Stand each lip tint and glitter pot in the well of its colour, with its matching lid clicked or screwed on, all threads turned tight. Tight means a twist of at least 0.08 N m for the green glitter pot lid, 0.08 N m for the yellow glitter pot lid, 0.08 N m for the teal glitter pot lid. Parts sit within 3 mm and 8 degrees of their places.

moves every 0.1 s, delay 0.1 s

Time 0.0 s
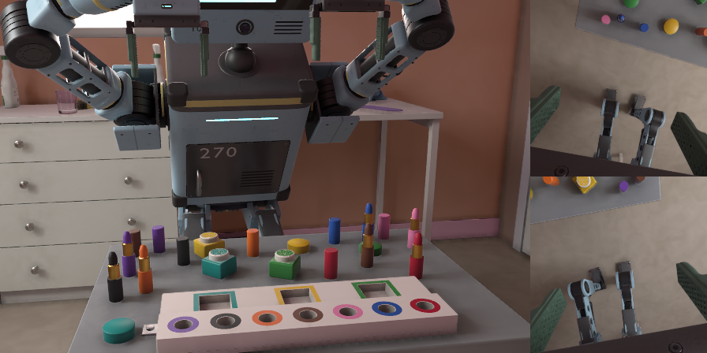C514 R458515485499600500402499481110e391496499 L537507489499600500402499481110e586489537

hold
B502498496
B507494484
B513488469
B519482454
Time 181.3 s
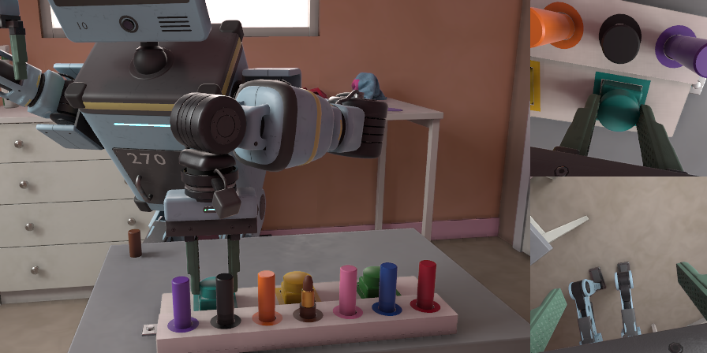C514 R382515476499600500403499525110e327495518 L483578403500600500400500504037e536534458

L500502501500518500500
hold
hold
L500501500500502500513
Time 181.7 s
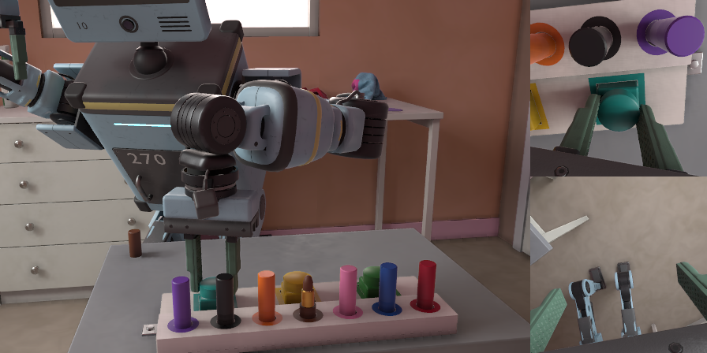C514 R382515476499600500403499525110e328495518 L483578403500600500402500518037e536534458

L500499500
L500493501
L497485503
L488479515
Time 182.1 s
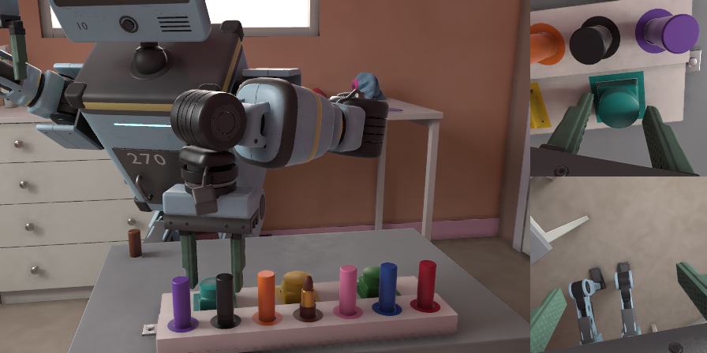C514 R382515476499600500403499525110e328495518 L483575404500600500402500520050e536533459

L478477528
L471483538
L468491543501500500482
L466498546e494496498
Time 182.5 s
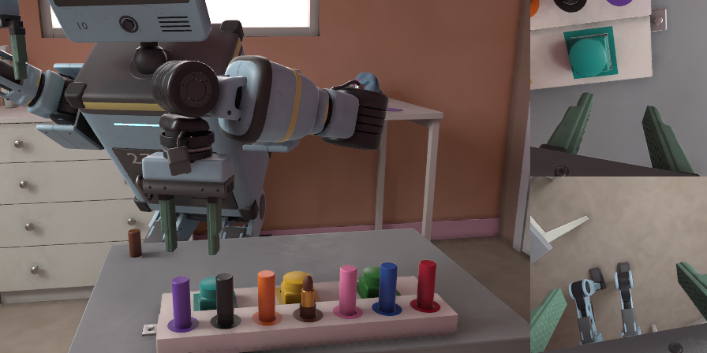C514 R382515476499600500403499525110e328495518 L471568419500600500402500520047e535530458

L466501546
L466504546
L466506545
L466508544
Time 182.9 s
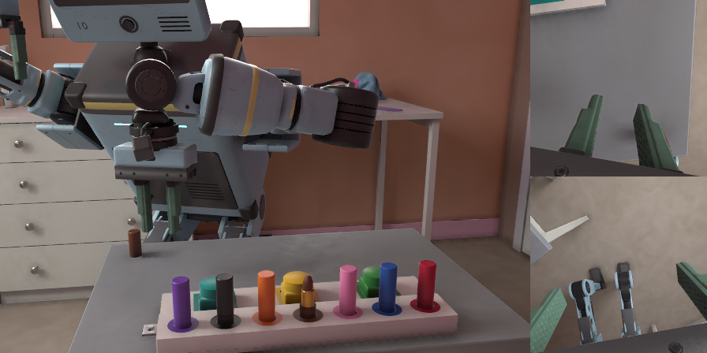C514 R382515476499600500403499525110e328495518 L458569436500600500402500520032e532529457

L467510542
L474511534
L483510523
L492506511
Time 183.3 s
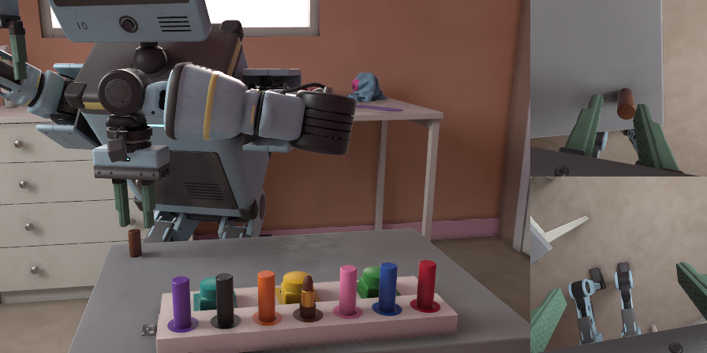C514 R382515476499600500403499525110e328495518 L446573452500600500402500520032e522531454

hold
L500500500
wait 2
L500510500e501501500
L500520500
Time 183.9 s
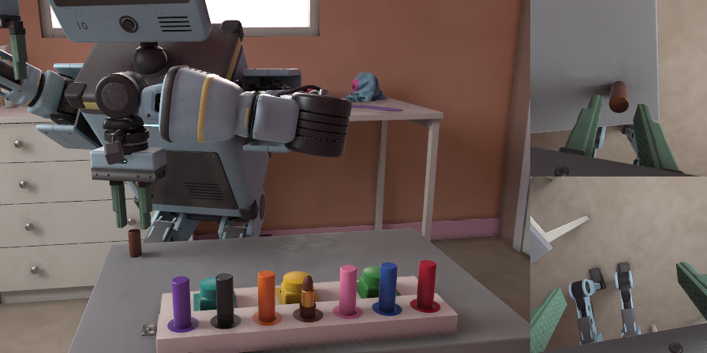C514 R382515476499600500403499525110e328495518 L444574454500600500402500520032e521532454

L499522499
L500518499
L500510500
L500504501
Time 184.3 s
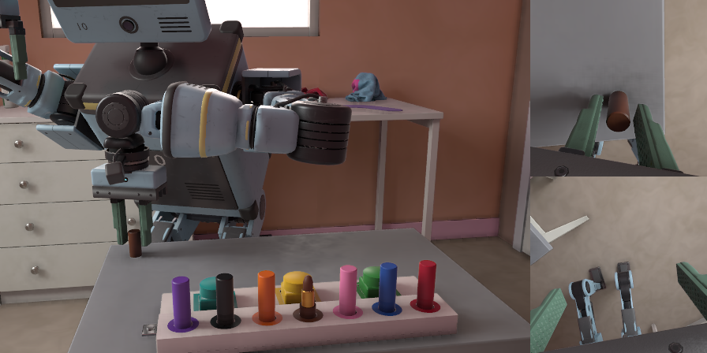C514 R382515476499600500403499525110e328495518 L444583453500600500402500520032e521536454

hold
L500500500500500500468
hold
hold
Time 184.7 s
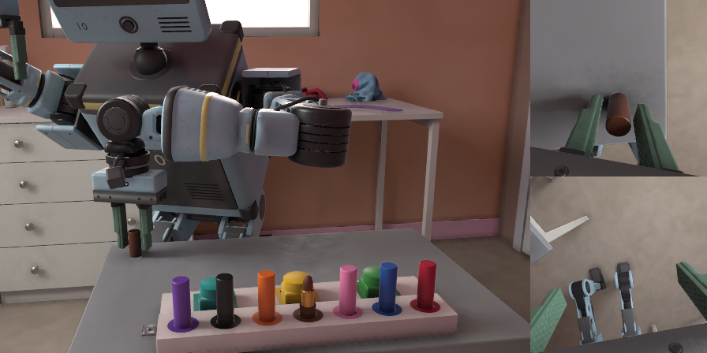C514 R382515476499600500403499525110e328495518 L444583453500600500402500520021e521536454

hold
hold
hold
L502491498500499500500
L507482493500497500500
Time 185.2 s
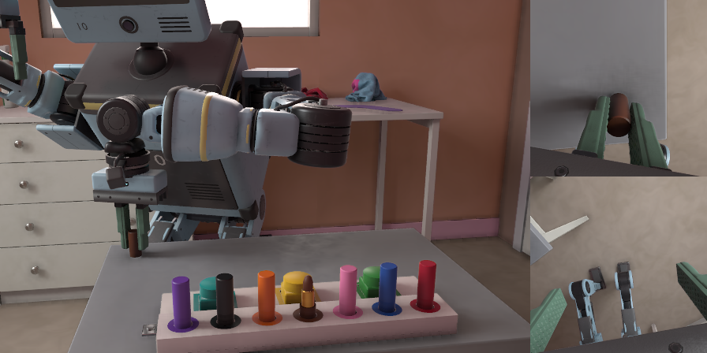C514 R382515476499600500403499525110e328495518 L445582453500600500402500519019e521535454

L518477483499492500500
L528477474500487500500
L534478469500485500500
L536481467500484500500
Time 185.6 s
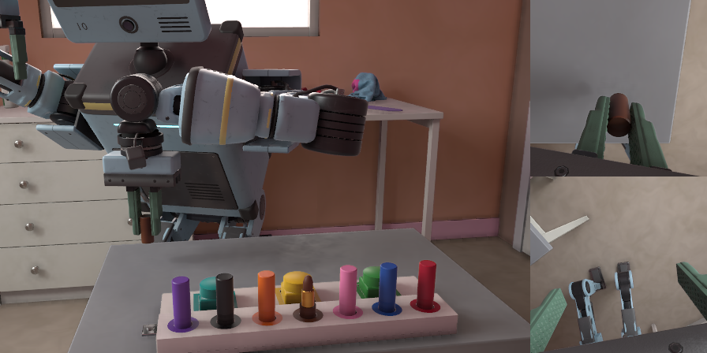C514 R382515476499600500403499525110e328495518 L455572443500600500400500503019e530531456

L537484466500484500500
L538485465500483500500e523492510
L538486464500483499500e519492509
L537487465500483499500e514494507
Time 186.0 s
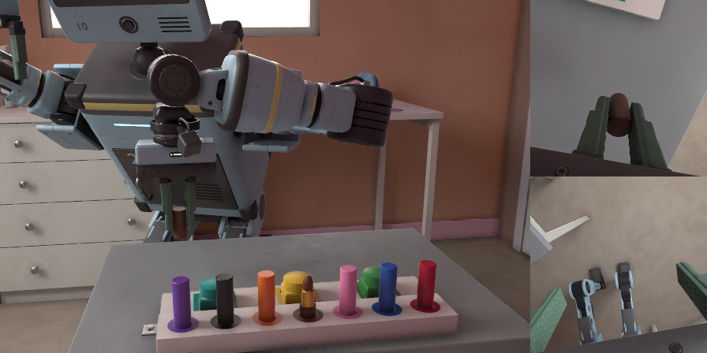C514 R382515476499600500403499525110e328495518 L472565429499600501402500478019e540528460

L538489465500483500500e513496507
L538489464499483500500
L539490464499483499500
L538492465500483499500
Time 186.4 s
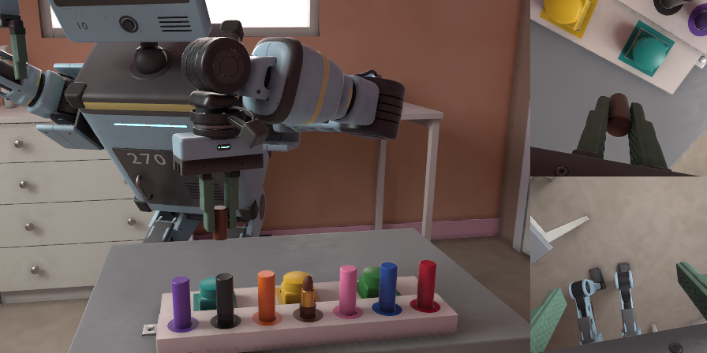C514 R382515476499600500403499525110e328495518 L488561414500600501411500454019e544527463

L538494464500483500500
L538495464499483500500
L538498465499483499500
L535502467499485499500
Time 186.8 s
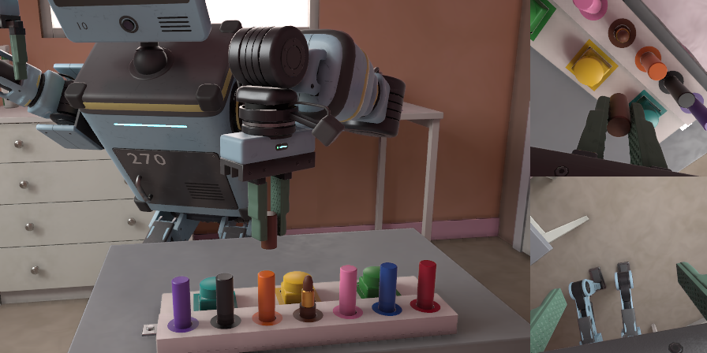C514 R382515476499600500403499525110e328495518 L503559400499600501424500435019e544526463

L524509476499489499500
L514512486499493500500
L505509494
hold
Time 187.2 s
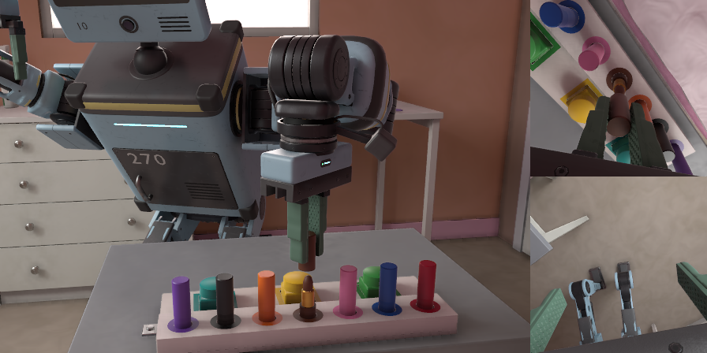C514 R382515476499600500403499525110e328495518 L513562392499600500434500425019e541526461

hold
hold
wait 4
L499500500
hold
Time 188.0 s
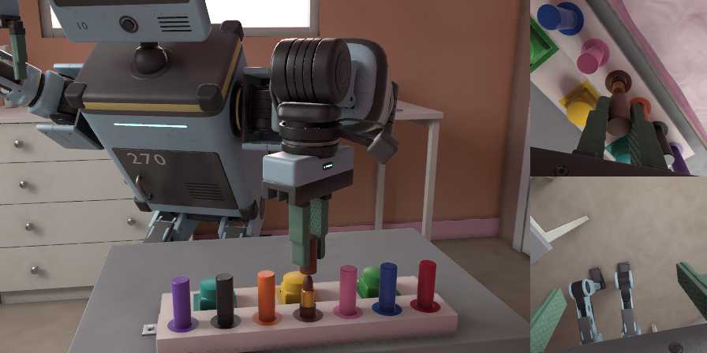C514 R382515476499600500403499525110e328495518 L512562392499600500434499425019e541526461

hold
hold
L500505500
L500510500
L500513500
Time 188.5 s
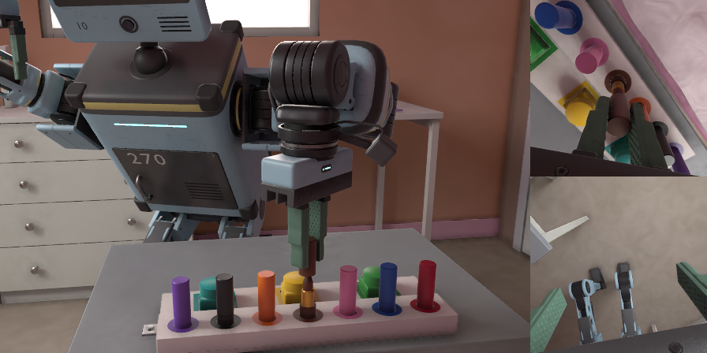C514 R382515476499600500403499525110e328495518 L512565392499600500434500425019e541527461

L500511500
L500510500
L500509500
L500511500
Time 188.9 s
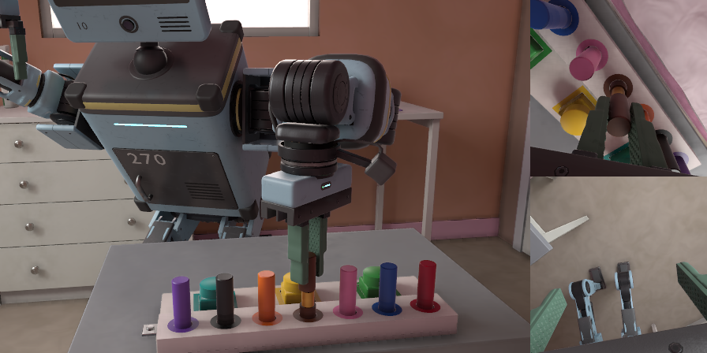C514 R382515476499600500403499525110e328495518 L512569392499600500434500425020e542529461

L501514500
L501515500
L500516500
L499515500
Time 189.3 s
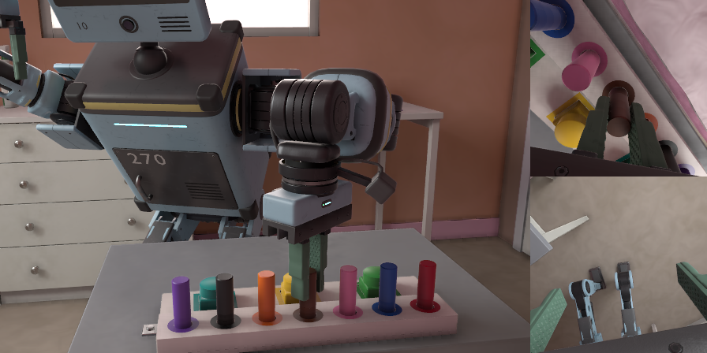C514 R382515477499600500403499525110e328495518 L512573392499600500434499425019e543532462

L500518499
L500519499
hold
hold
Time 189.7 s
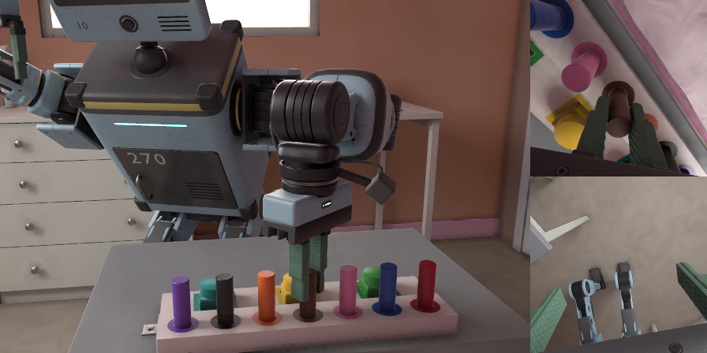C514 R382515477499600500403499525110e327495518 L512574391499600499434499425020e543532462

hold
L500512500
L500506500
L499503500501500500500
L499501500501500500513
hold
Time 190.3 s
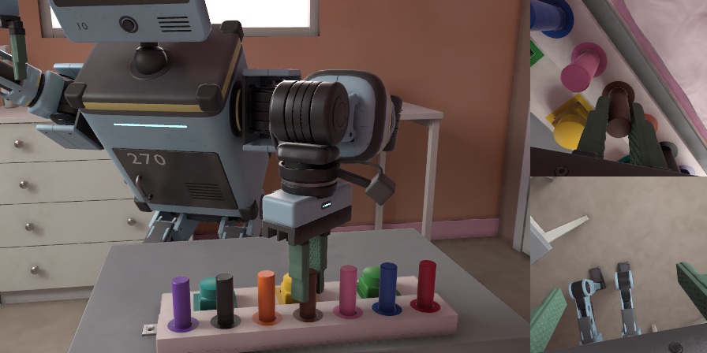C514 R382515476499600500403499525110e328495518 L512574391500600500434500425019e542532461

L500500500
L500499500
L500498500
L500495500
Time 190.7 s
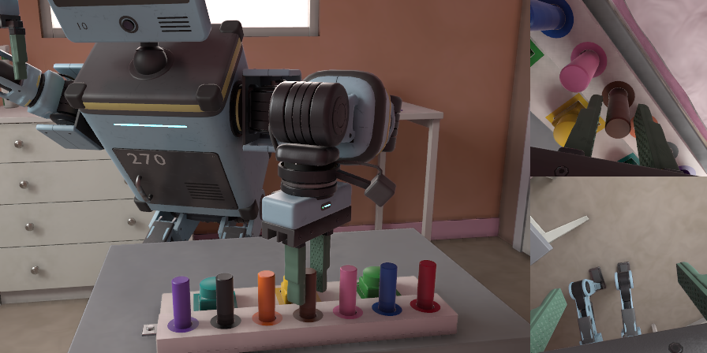C514 R382515476499600500403499525110e328495518 L512574391500600501434500425032e542532461

L500489500
L500478501e498487500
L501470506e502484503
L505469519
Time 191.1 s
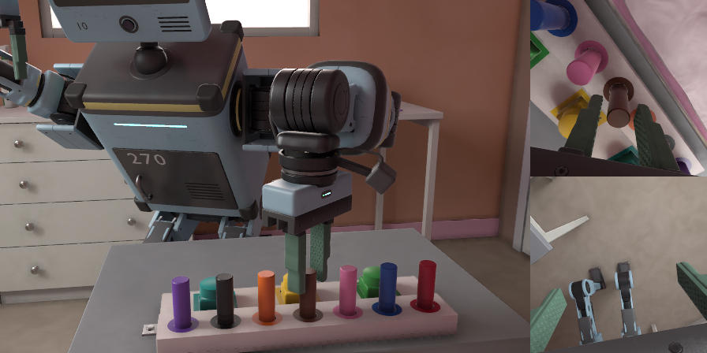C514 R382515476499600500403499525110e328495518 L512569392499600501434500425032e542529461

L509475533
L512482541
L511486541
L508488532
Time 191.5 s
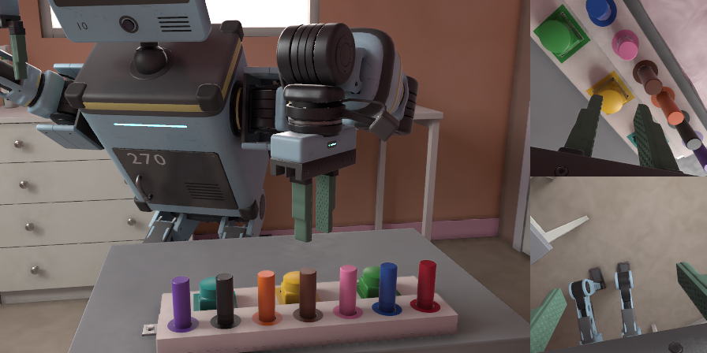C514 R382515476499600500403499525110e328495518 L516557404500600500434500425032e552526468

L505489520
L502493509
hold
hold
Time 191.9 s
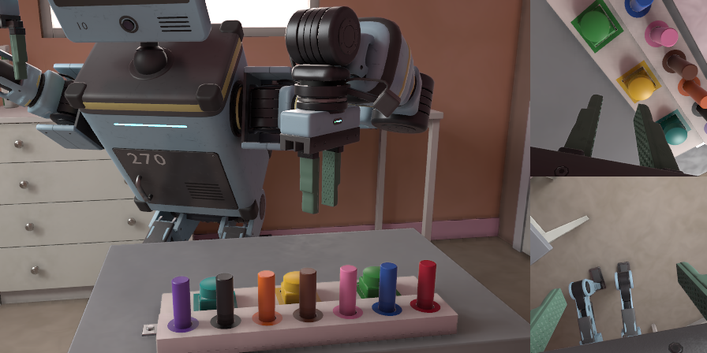C514 R382515476499600500403499525110e328495518 L518553413500600500434500425032e559525473

hold
hold
hold
hold
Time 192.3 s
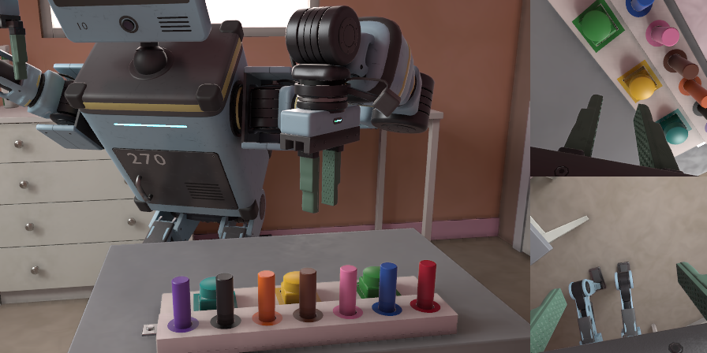C514 R382515476499600500403499525110e328495518 L518553413499600500434500425032e559526473

hold
hold
hold
hold
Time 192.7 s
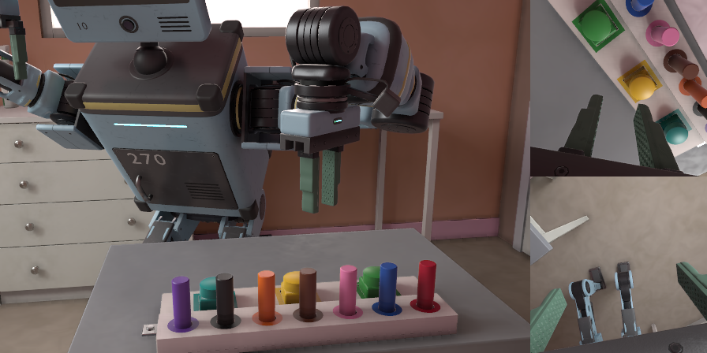C514 R382515476499600500403499525110e328495518 L518553413499600500434500425032e559526473

done
